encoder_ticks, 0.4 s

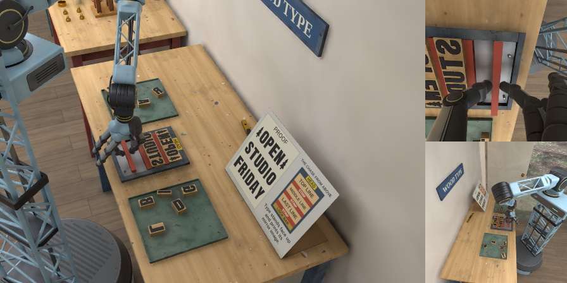R joints 2 85 -34 136 130 54 67, 285 -212 916, 3 7 -100, -80 60 2, 13, tips 0 -20 176, 30 111 168, 0 17 178, -30 111 167. Torso joints 861. Base. Camera -603 -1003 2139, 64 31 -71, 49 -87 5
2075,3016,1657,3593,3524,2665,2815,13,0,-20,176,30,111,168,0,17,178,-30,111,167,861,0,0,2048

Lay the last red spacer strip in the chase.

2075,3023,1663,3585,3530,2662,2816,0,0,-17,175,30,111,168,0,11,176,-30,111,168,861,0,0,2048
